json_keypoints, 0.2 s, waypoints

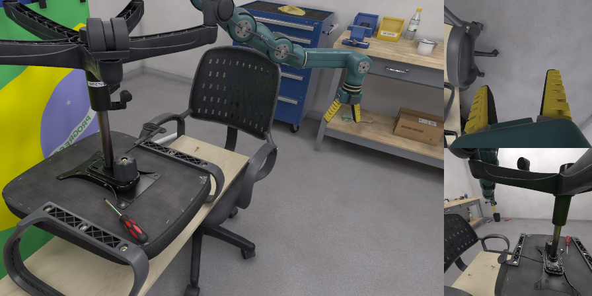R 482 284 844, 0 0 -100, 86 52 0, 92. Base. Camera 529 -955 1425, -34 76 -55, 89 45 7
{"arm": {"points": [481.9, 284.5, 964.0, 434.3, 255.5, 843.9, 530.1, 313.3, 844.1]}, "base": [0.0, 0.0, 0.000]}

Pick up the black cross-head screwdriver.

{"arm": {"points": [481.6, 284.3, 963.4, 433.9, 255.2, 843.4, 529.7, 313.0, 843.5]}, "base": [-0.1, -0.3, 0.000]}
